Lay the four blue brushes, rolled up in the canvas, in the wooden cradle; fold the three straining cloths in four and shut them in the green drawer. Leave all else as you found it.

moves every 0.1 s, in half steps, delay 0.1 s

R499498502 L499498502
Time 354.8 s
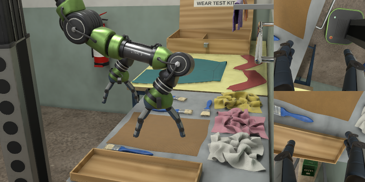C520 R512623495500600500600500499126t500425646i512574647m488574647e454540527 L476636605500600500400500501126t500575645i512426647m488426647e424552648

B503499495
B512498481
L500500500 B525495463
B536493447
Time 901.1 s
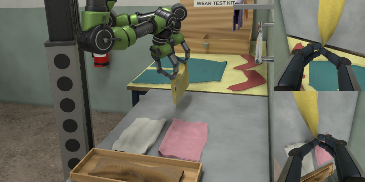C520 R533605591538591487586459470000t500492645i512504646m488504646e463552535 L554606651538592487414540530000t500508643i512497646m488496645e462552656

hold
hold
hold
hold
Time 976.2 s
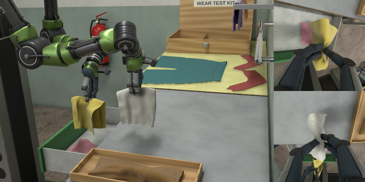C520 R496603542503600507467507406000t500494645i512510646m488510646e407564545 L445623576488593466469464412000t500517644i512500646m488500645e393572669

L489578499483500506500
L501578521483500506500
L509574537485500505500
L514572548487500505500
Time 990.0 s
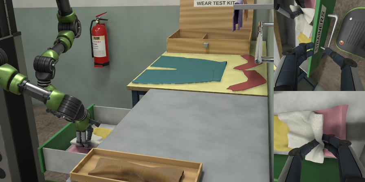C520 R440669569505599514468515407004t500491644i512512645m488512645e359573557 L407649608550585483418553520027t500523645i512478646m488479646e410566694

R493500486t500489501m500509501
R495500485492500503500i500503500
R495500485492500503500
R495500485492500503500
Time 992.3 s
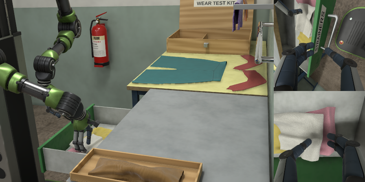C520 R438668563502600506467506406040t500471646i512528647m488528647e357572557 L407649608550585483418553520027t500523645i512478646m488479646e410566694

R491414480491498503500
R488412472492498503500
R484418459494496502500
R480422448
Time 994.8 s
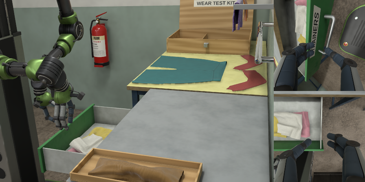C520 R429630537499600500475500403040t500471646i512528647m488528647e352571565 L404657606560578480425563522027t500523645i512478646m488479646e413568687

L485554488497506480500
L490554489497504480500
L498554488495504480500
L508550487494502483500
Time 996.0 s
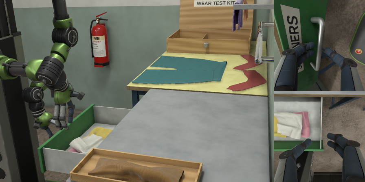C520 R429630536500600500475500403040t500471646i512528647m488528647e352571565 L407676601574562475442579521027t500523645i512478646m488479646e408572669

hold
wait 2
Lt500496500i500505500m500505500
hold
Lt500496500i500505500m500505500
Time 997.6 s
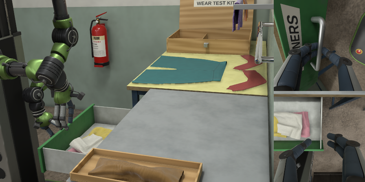C520 R429630536499600500475500403040t500471646i512528647m488528647e352571565 L407676601574562474442579521004t500512645i512491646m488491647e408572669

Lt500481490
hold
hold
hold
L501494497
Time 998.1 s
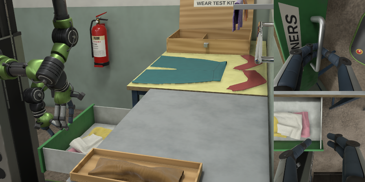C520 R429630536499600500475500403040t500471646i512528647m488528647e352571565 L408676601574562475442579521000t500509643i512494645m488494645e408572669

L511494494
L524494490
L535494486t500483491i500509496m500509496
L545494482t500482491i500507496m500508496
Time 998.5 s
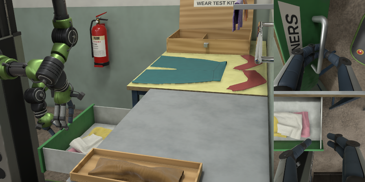C520 R429630536499600500475500403040t500471646i512528647m488528647e352571565 L410676600574562475442579521000t500509643i512501642m488501642e407572670

L548494481t500483491
L552494480t500482491i500506497
L556494478
L556494478
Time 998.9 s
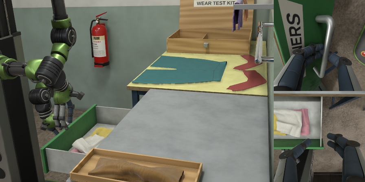C520 R428630537500600500475500403040t500471646i512528647m488528647e352571565 L417676598575561474442579520000t500509643i512503641m488503642e406572670

L556494478
L556494478
L556494478m500505497
L556494478
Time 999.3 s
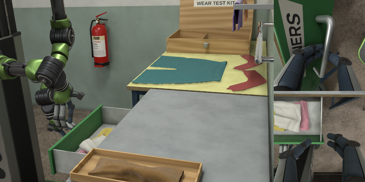C520 R429630536500600500475500403040t500471646i512528647m488528647e352571565 L425676595575561474443579521000t500509643i512503642m488503642e405572670

L556494478
L556494478
L556494478499500503500
L556494478
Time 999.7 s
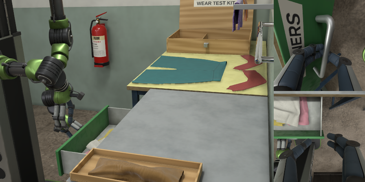C520 R429630536500600500475500403040t500471646i512528647m488528647e352571565 L433676592575561474443579521000t500509643i512503642m488503642e403573668

L556494478
L558494478
L558494478
L558494478
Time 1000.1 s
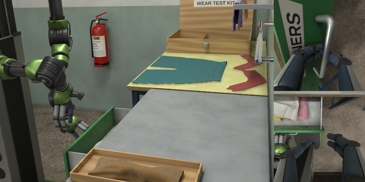C520 R429630536500600500475500403040t500471646i512528647m488528647e352571565 L441676589575561474443579520000t500509643i512503642m488503642e402573666

L558494478
L558494478
L558492478
L554494479
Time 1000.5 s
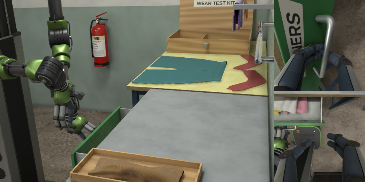C520 R429630536500600500475500403040t500471646i512528647m488528647e352571565 L449676586575561474443579520000t500509643i512503642m488503642e402573662

L550494480
L541494484
L533494486
hold
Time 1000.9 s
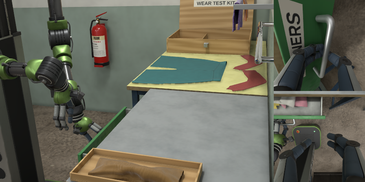C520 R429630536500600500475500403040t500471646i512528647m488528647e352571565 L455676584575561474443579520000t500509643i512503642m488503642e403573658

L516492492
hold
hold
hold
hold
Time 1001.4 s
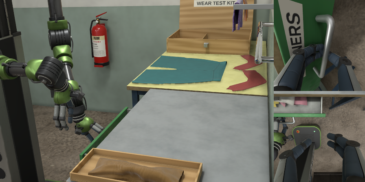C520 R429630536500600500475500403040t500471646i512528647m488528647e352571565 L457676584575561474443579520000t500509643i512503642m488503642e404573657

L511494494
L514494493
L518494492
L522492490
L524492490
L524492490
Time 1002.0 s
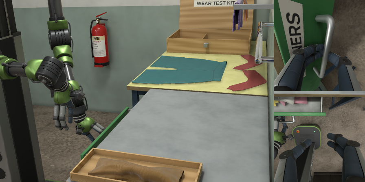C520 R429630536500600500475500403040t500471646i512528647m488528647e352571565 L458676583575561474443579520000t500509643i512503642m488503642e404573656

L524494490
L524494490
L524492490
L523492492
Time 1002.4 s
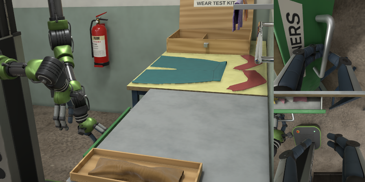C520 R429630536500600500475500403040t500471646i512528647m488528647e352571565 L460676582575561474443579520000t500509643i512503642m488503642e405573654

L523492492
L525494491
L524494490
L524494490
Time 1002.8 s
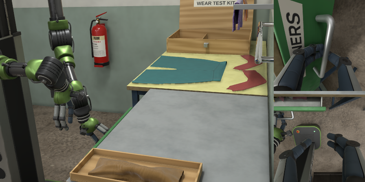C520 R429630536500600500475500403040t500471646i512528647m488528647e352571565 L463676581575561474443579520000t500509643i512503642m488503642e406573653

L522492490
L524492490
L525492491
L525492491
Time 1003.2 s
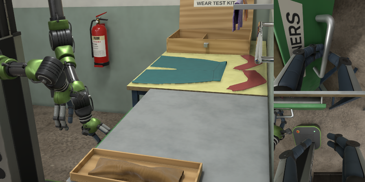C520 R429630536500600500475500403040t500471646i512528647m488528647e352571565 L465676581575561474443579520000t500509643i512503642m488503642e407572651

L525492491
L525492491
L524492490
L524492490
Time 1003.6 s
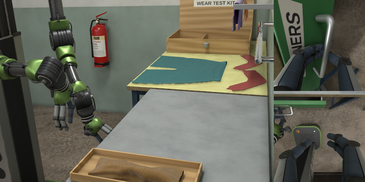C520 R429630536500600500475500403040t500471646i512528647m488528647e352571565 L467676580575561474443579520000t500509643i512503642m488503642e408572650

L524492490
L522494490
L521494493
L519492493
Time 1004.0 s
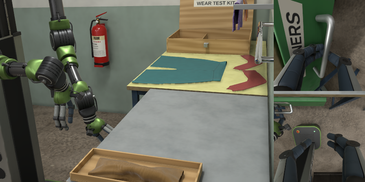C520 R429630536500600500475500403040t500471646i512528647m488528647e352571565 L470676579575561474443579520000t500509643i512503642m488503642e409572648

L519492493
L518492492
L518492492
L518492492
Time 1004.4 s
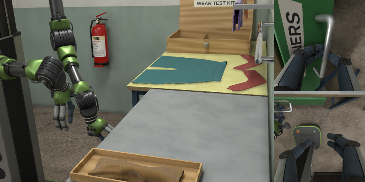C520 R429630536500600500475500403040t500471646i512528647m488528647e352571565 L471677579575561474443579521000t500509643i512503642m488503642e409572647

L518492492
L521492493
L521492493
L519492493
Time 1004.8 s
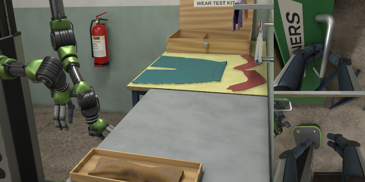C520 R429630536500600500475500403040t500471646i512528647m488528647e352571565 L472677578575561474442579520000t500509643i512503642m488503642e410572646

L519492493
L518492492
L518492492
L518492492
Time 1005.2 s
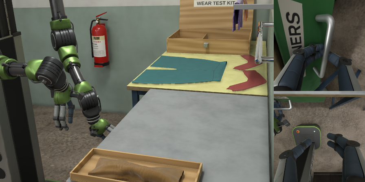C520 R429630536500600500475500403040t500471646i512528647m488528647e352571565 L474677578575561474443579520000t500509643i512503642m488503642e411571645

L521492493
hold
L501500502500500500500
hold
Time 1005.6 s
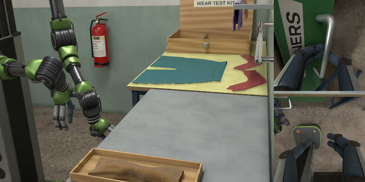C520 R428630536500600500475500403040t500471646i512528647m488528647e352571565 L474676577575561474443579521000t500509643i512504641m488504641e411571645

hold
Li500505497m500506497
Li500506497
hold
